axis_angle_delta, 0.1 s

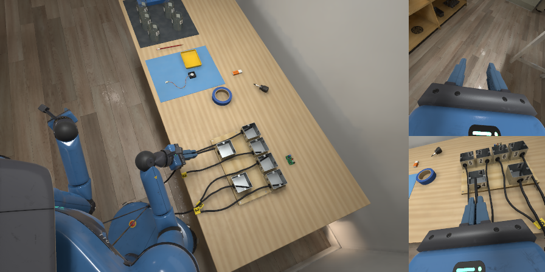R 469 -97 145, 62 -57 -55, -67 -74 1, 7. L 377 506 162, 35 74 -57, 91 -42 0, 48. Base. Camera 172 -225 1048, 40 12 -91, 41 -91 6

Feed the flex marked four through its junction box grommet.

right position: 0.0 0.0 -3.5; rotation: 0.72 0.63 0.30 0.4; gripper: 0.0
left position: 0.0 0.0 0.0
base: 0.0 0.0 0.0
